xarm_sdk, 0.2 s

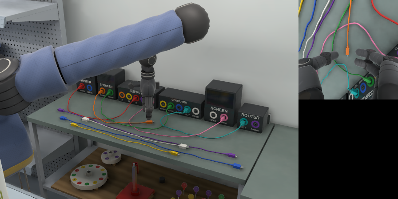R 736 -187 49, 1 1 -100, 73 68 1, 44, tips 0 -38 166, 15 28 160, -15 28 160. Base. Camera -396 -1181 824, 68 60 -42, 65 -76 -2
arm.set_servo_cartesian([736.1, -186.8, 49.0, 179.4, -0.2, 132.8])
arm.set_gripper_position(246)
arm.move_thumb(0.0, -38.5, 165.5)
arm.move_index(15.2, 28.2, 160.4)
arm.move_middle(-15.2, 28.1, 160.2)
base.move(0.0, 0.0, 0.0)

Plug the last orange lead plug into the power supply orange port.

arm.set_servo_cartesian([738.8, -193.6, 37.6, 179.8, -0.1, 133.4])
arm.set_gripper_position(178)
arm.move_thumb(0.0, -30.1, 159.1)
arm.move_index(15.2, 23.1, 160.4)
arm.move_middle(-15.2, 23.4, 160.2)
base.move(0.1, 0.0, 0.0)
